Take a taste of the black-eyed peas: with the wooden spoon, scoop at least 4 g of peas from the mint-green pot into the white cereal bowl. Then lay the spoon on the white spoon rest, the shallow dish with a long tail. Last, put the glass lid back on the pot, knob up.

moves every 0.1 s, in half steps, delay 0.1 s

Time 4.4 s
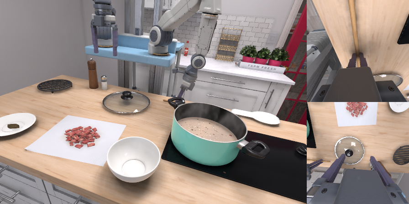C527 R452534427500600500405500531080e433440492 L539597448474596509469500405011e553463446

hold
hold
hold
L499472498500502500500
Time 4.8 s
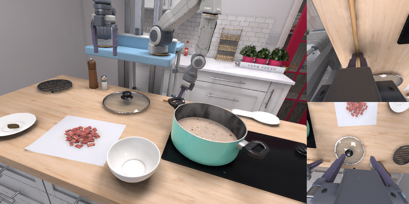C527 R452534427500600500405500531080e433440492 L539597448474596509469500405011e553463446

L499440498498506501500
L499402498500514503500
L498378501502524506500
L500366497505534509500
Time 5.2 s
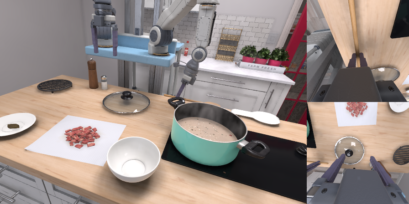C527 R452534428500600500405500531080e433440492 L539587448473596509465499406011e548456451

L502364493506540511500
L499376480504544512500
L499392463504544512500
L492420442503544513500
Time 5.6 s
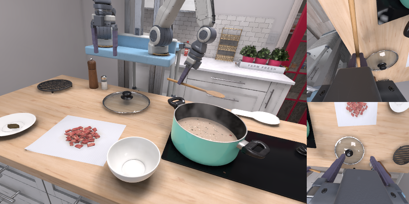C527 R452534427500600500405500531080e433440492 L539565446471594518445499417011e535443464

L493446427503544513500
L491468415503542513500
L492482409502540512500
L494490405502540512500
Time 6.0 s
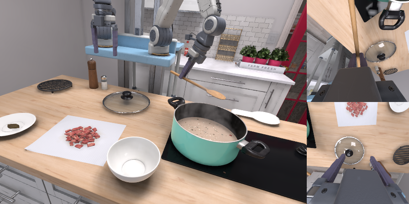C527 R452534427500600500405500531080e433440492 L538556434470591527426496433011e532443461

L496496406502538512500
L499500409503536510500
L500504416502532509500
L500506433501526507500
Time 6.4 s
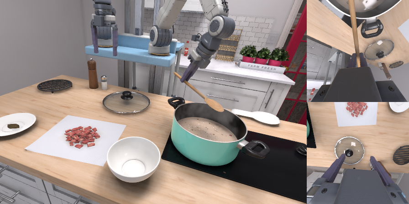C527 R452534427500600500405500531080e433440492 L538555418471589536413491451011e533450449

L501506450499518506500
L502504473500510503500
hold
hold
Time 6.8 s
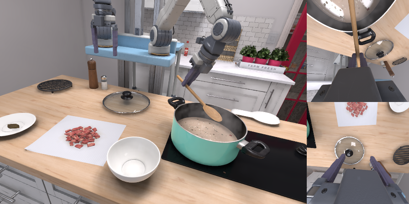C527 R452534427500600500405500531080e433440492 L538556410472588539409489461011e533457441

L500500500499500498500
hold
hold
hold
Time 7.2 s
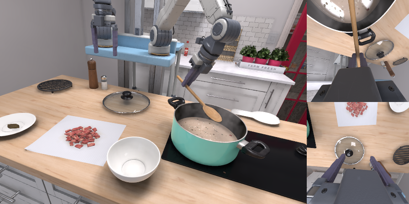C527 R452534427500600500405500531080e433440492 L538556410473588539409489461011e533457441

L484496492502488499500
L466492483502476496500
L449488471503462495500
L444486465505458496500
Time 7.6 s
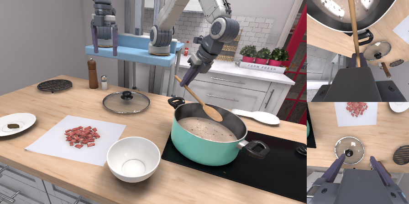C527 R452534427500600500405500531080e433440492 L535555408471588537412491454011e532457441

L452488462511460501500
L463492460518466506500
L487502464527478514500
L505510468531488524500
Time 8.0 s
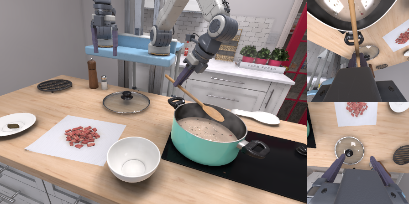C527 R452534427500600500405500531080e433440492 L527553402463585536424495435011e531458438

L519522472531496526500
L524534473527498524500
L523544474521500519500
L523548474514500514500
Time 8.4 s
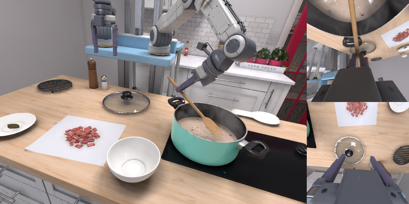C527 R452534427500600500405500531080e433440492 L530557397450572549427496432011e537474427

L523546474
L523540474
L523536474498500497500
L524532473494500492500
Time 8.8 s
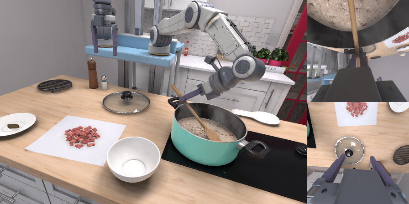C527 R452534427500600500405500531080e433440492 L534565392447567552427495432011e542490421

L523526474488500489500
L521520478484500487500
L510508487483500485500
L502498499482500484500
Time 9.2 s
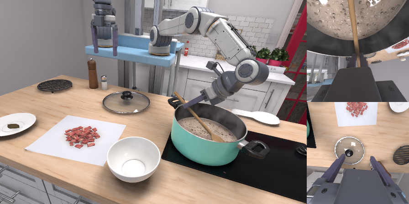C527 R452534427500600500405500531080e433440492 L538569388452574547427495432011e543493421

L492492506481500482500
L492490512478500482500
L489490512477500480500
L490490513475500479500
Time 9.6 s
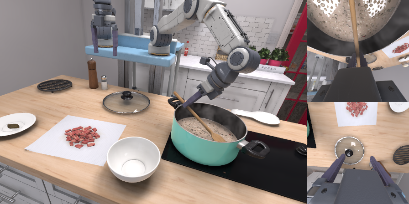C527 R452534427500600500405500531080e433440492 L537568389459582539427495432011e540482424

L490490513474500477500
L490486513475500479500
L489472512481500482500
L487456513488500489500
